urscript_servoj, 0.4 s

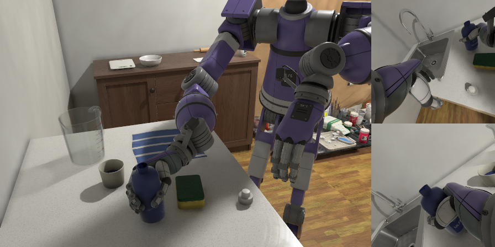R joints 79 10 -55 50 -18 -45 155, 795 -106 81, 84 42 -34, 42 -90 -7, 18, tips 14 27 122, 20 63 123, 5 57 124, -12 69 121. L joints 120 38 -99 90 67 -62 55, 619 133 144, 0 0 -100, -100 9 0, 57, tips 15 -11 124, 21 -83 125, 4 -83 125, -12 -83 122. Torso joints 467. Camera 1200 234 522, -77 -45 -44, -50 87 -3
servoj([1.3730, 0.1726, -0.9565, 0.8757, -0.3161, -0.7911, 2.7070]) # right
rq_move(208) # right
set_thumb([0.014, 0.027, 0.122]) # right
set_index([0.020, 0.063, 0.123]) # right
set_middle([0.005, 0.057, 0.124]) # right
set_ring([-0.012, 0.069, 0.121]) # right
servoj([2.0881, 0.6649, -1.7284, 1.5722, 1.1635, -1.0817, 0.9560]) # left
rq_move(104) # left
set_thumb([0.015, -0.011, 0.124]) # left
set_index([0.021, -0.083, 0.125]) # left
set_middle([0.004, -0.083, 0.125]) # left
set_ring([-0.012, -0.083, 0.122]) # left
set_torso([0.467])

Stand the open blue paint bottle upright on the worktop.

servoj([1.3690, 0.1534, -0.9718, 0.8237, -0.3957, -0.7535, 2.7557]) # right
rq_move(246) # right
set_thumb([0.019, 0.064, 0.107]) # right
set_index([0.020, 0.045, 0.117]) # right
set_middle([0.005, 0.047, 0.119]) # right
set_ring([-0.012, 0.064, 0.120]) # right
rq_move(102) # left
set_ring([-0.012, -0.084, 0.122]) # left
